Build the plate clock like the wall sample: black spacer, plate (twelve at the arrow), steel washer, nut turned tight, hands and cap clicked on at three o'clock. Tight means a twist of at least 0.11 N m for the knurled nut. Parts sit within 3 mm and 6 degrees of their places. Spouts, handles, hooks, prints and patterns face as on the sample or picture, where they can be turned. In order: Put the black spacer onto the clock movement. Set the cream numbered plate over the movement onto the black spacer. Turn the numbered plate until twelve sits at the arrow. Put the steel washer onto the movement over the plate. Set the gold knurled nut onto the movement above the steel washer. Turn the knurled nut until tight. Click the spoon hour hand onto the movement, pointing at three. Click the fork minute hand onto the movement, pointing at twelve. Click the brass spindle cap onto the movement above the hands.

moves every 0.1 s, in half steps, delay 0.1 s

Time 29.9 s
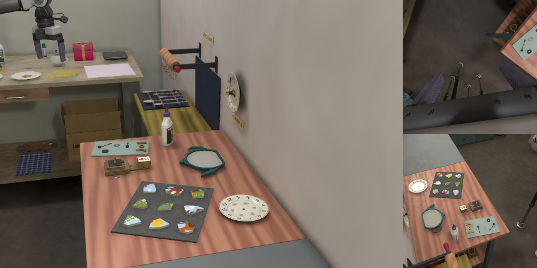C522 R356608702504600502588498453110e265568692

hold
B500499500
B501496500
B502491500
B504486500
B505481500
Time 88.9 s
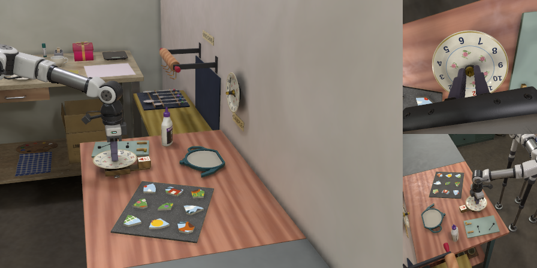C522 R429670609499600500482500598017e342587619

hold
hold
R504504500500500498509
hold
hold
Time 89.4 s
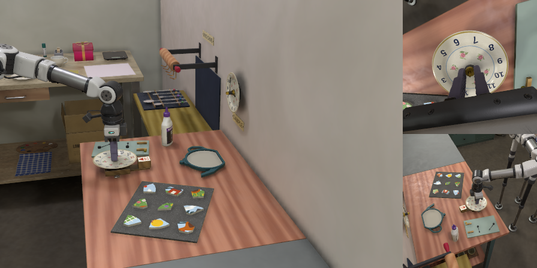C522 R429670609499600500490500600017e342587619

hold
hold
hold
R500498500500494500500
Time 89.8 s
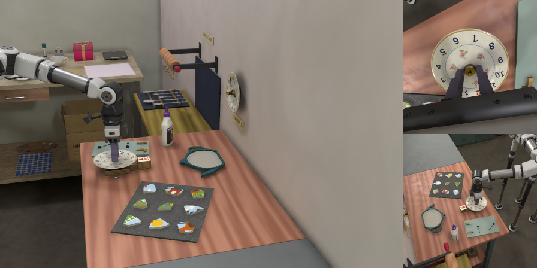C522 R430670609500600500490500600026e342587619

R500500500500470500500e496508500
R500500500500442500500
R500500502500412502500
R500500500500394502500e496514500
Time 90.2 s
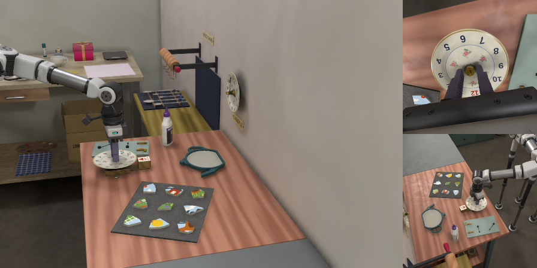C522 R430670609500600500464500593026e342588619

R500500500500384502500
R500500500500382502500
R500498500500380502500
R500500500500380502500e494514499
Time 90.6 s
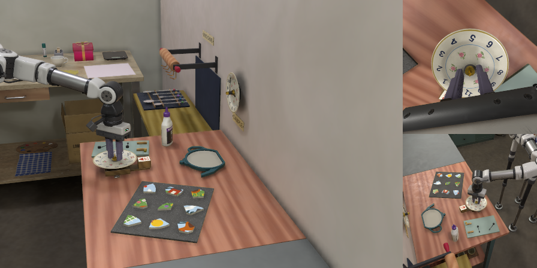C522 R430670609500600500404500529026e342591619

R500500500500380502500
R500500500500382502500
R500500500500382502500e498520498
R500500500500382502500
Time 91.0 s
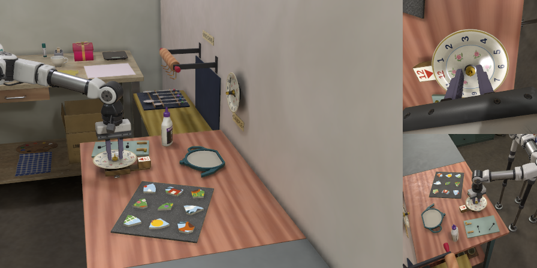C522 R430670609500600500414500449026e341594619

R500500500500380500500
R500500500500380502500
R500500500500382502500e496520498
R500500500500382502500
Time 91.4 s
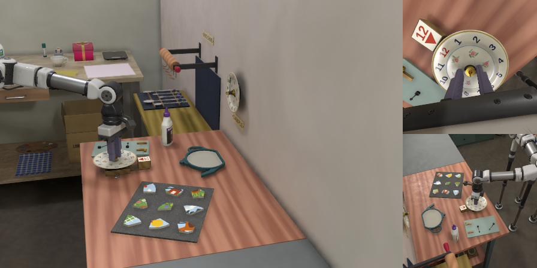C522 R430670609500600500480500402026e340597619

R500500500500380502500
R500500502500380502500e498524496
R500500500500382502500
R500500500500382502500
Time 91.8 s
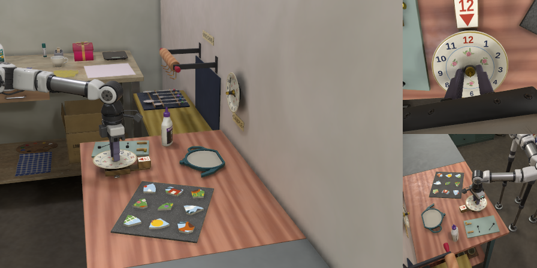C522 R430670609500600499550500413026e340601618

R500500500502382502500e496524496
R500502500502380502500
R500500500500380502500
R500498500500382502500
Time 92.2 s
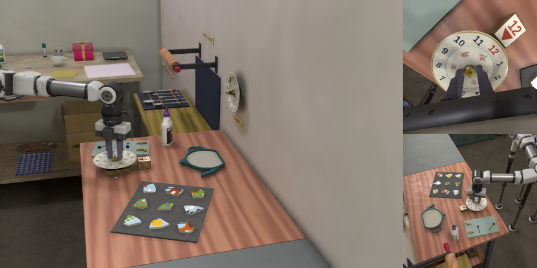C522 R430670609500600500598500479026e339606617

R500500500500382502500e497530492
R500502500500384502500
R500500500500398500500
R500500502500420502500
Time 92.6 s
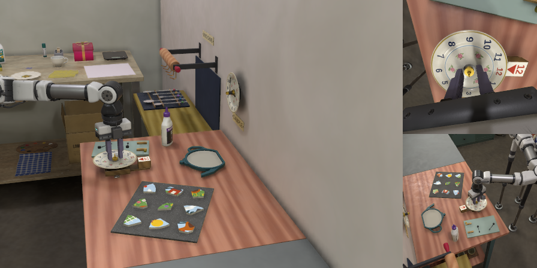C522 R430670609500600500578500562026e339612615

R500500500500452500500
hold
hold
R500500500500500500488
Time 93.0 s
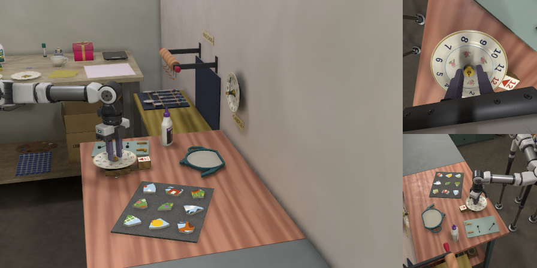C522 R430670609500600500563500578026e338614615

hold
hold
hold
hold
hold
